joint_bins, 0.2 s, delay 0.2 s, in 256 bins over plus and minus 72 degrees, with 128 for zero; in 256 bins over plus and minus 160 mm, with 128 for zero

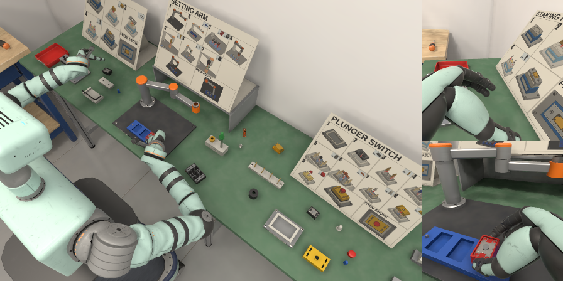R joints 46 25 -64 106 30 -61 121, 432 99 46, -1 71 -70, 100 1 0, 20, tips 14 17 104, 14 61 105, 5 38 53. L joints 21 65 -14 98 38 -89 162, 546 544 147, 77 5 -63, 7 -100 0, 68, tips 13 1 105, 18 -79 105, 3 -79 106. Torso joints 319. Base. Camera 66 -523 1089, 41 34 -85, 63 -77 0

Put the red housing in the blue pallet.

128 128 128 127 127 129 128 16 128 128 128 128 128 128 128 128 128 128 128 128 128 128 128 128 214 128 128 128 128 128 128 128 128 128 128 128 128 128
